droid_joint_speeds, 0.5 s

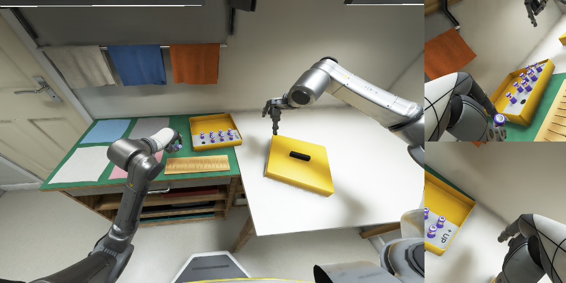R joints 53 70 -36 109 -118 79 -134, 612 -284 177, 0 0 -100, 100 0 0, 74, tips 9 -10 133, 17 112 134, 7 47 80, -11 44 71. L joints 15 13 -19 138 16 -82 6, 559 113 114, 39 -18 -90, -76 49 -43, 4, tips 16 -37 134, 17 -66 135, 7 -49 68, -11 -46 60. Torso joints 663. Base. Head -4 45. Camera 136 -6 563, 70 -4 -71, -6 -100 0

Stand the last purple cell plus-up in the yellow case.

[0.00, 0.00, 0.00, 0.00, 0.00, 0.00, 0.00, 0.29, 0.000, 0.000, 0.000, 0.000, 0.000, 0.000, 0.000, 0.000, 0.000, 0.000, 0.000, 0.000, 0.10, -0.06, -0.11, -0.15, -0.25, 0.00, 0.75, 1.00, 0.000, 0.000, 0.000, 0.000, 0.000, 0.000, 0.000, 0.000, 0.000, 0.000, 0.000, 0.000, -0.002, 0.000, 0.000, 0.000, 0.00, 0.00]
